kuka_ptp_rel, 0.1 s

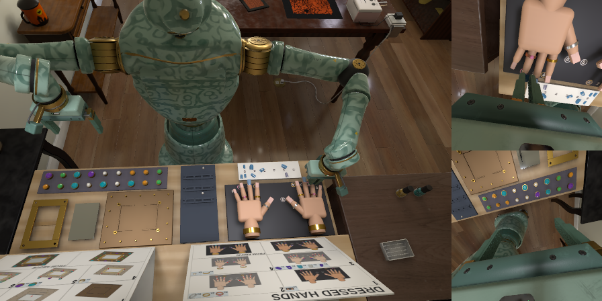R joints 142 70 -93 129 -110 134 -167, 367 -294 1045, 0 0 -100, 0 -100 0, 110. L joints 120 78 -110 104 124 -102 -125, 474 441 861, -1 -1 -100, -3 -100 1, 9. Torso joints 204. Base. Camera 784 75 1682, -47 7 -88, 5 100 5

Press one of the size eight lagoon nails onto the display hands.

L: PTP_REL {A1 -0.81, A2 0.19, A3 0.85, A4 -1.88, A5 -0.20, A6 0.30, A7 -6.68}
L: GRIP(8.0)
